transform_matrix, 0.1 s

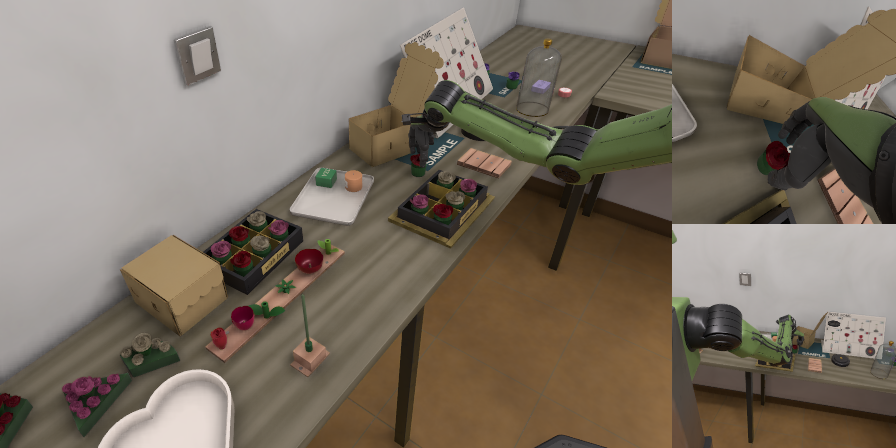R 586 -522 56, 0 0 -100, 45 -89 0, 50, tips 14 14 125, 24 79 125, 6 79 126, -10 40 66. Base. Camera 384 555 723, 29 -72 -63, -94 -35 -4
matrix: 0.891 0.454 0.001 0.586 0.454 -0.891 -0.001 -0.522 0.000 0.002 -1.000 0.056; gripper: 0.050; thumb: 0.014 0.014 0.125; index: 0.024 0.079 0.125; middle: 0.006 0.079 0.126; ring: -0.010 0.040 0.066
base: 0.000 0.000 0.000

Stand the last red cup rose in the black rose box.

matrix: 0.890 0.455 0.001 0.585 0.455 -0.890 -0.002 -0.522 0.000 0.002 -1.000 0.052; thumb: 0.015 0.013 0.125
